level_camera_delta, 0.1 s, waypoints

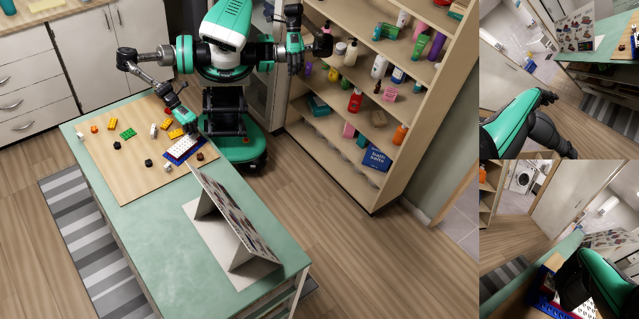R -183 1347 1248, 16 98 -13, 76 -21 -62, 0, tips 21 44 81, 17 48 125, 6 44 75, -10 40 66, -22 38 59. L 230 1133 1453, 0 100 -1, -7 1 100, 96, tips 15 12 123, 21 -106 124, 4 -106 125, -13 -107 122, -28 -104 102. Base. Camera 1412, 1 78 63, 100 -1 0

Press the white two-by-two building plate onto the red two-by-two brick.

R500521500500500500500t500500500i500501500m500500500r500499500l500500500 L500500500500500500500t500500500 B500500500
